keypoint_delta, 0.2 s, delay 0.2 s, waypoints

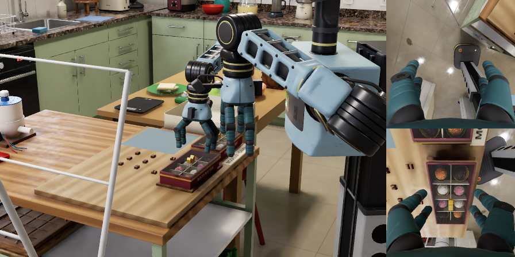R 9 601 1563, -5 100 -8, 90 1 -44, 84, tips 18 -50 130, 19 50 130, -19 46 131, -19 -46 131. L 89 395 1066, 0 100 0, -5 0 100, 112, tips 19 66 131, 19 -66 131, -19 -66 131, -19 66 131. Base. Camera 708, 0 33 94, 100 0 0

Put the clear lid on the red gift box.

R539410499506501500498499504t500502501i500500500m500502500r500498500 L500500499500500500500501500
